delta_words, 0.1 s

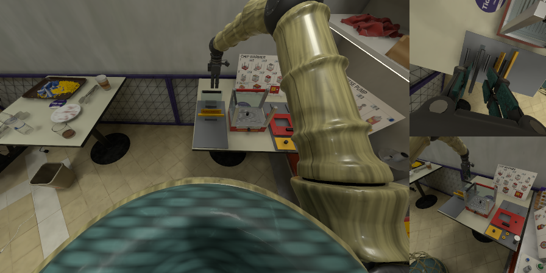R 66 543 831, 0 100 3, -3 3 -100, 34. Base. Camera 768, 0 81 59, 100 0 0

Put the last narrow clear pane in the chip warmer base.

R left 5 down 34 away 1 tipnear 1 B500500500
